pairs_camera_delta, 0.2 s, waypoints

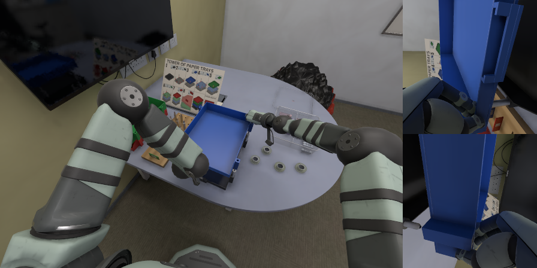R 249 -72 768, 22 -6 97, -90 -40 18, 0, tips 13 35 104, 20 44 105, 6 45 106, -9 36 47. L -89 85 664, -49 28 82, -43 74 -51, 0, tips 13 -33 104, 20 -41 105, 5 -42 105, -8 -36 47. Base. Camera 707, 0 -66 -75

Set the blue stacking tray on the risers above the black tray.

R: position x=-1 y=+2 z=+6 rotation rx=-0.4 ry=+0.3 rz=-0.3 thumb thumb_x=+7 thumb_y=+33 thumb_z=-21 index index_x=-5 index_y=-16 index_z=-9 middle middle_x=-3 middle_y=-20 middle_z=-13 ring ring_x=+0 ring_y=+0 ring_z=+0 | L: position x=-1 y=+1 z=+3 rotation rx=-0.2 ry=+0.0 rz=+0.0 thumb thumb_x=+6 thumb_y=-35 thumb_z=-22 index index_x=-6 index_y=+18 index_z=-10 middle middle_x=-2 middle_y=+17 middle_z=-11 ring ring_x=+0 ring_y=+0 ring_z=+0 | base forward=+0 left=+0 turn_left=+0.0
